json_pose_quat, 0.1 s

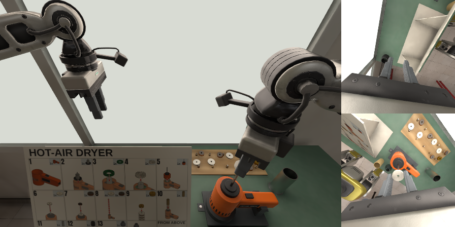R 326 -119 1078, -1 0 -100, 89 -46 -1, 30. L 400 260 1131, 0 0 -100, -97 -24 0, 28. Base. Head 9 37. Camera 126 14 1358, 79 13 -61, 16 -99 0
{"right": {"position": [0.326, -0.119, 1.078], "rotation": [0.000, -0.855, -0.519, 0.004], "gripper": 0.030}, "left": {"position": [0.400, 0.260, 1.131], "rotation": [0.001, -0.789, 0.615, 0.001], "gripper": 0.028}, "base": [0.000, 0.000, 0.000], "head": [0.163, 0.651]}

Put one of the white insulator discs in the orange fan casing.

{"right": {"position": [0.327, -0.119, 1.074], "gripper": 0.020}, "left": {"rotation": [0.000, -0.789, 0.615, 0.000]}}
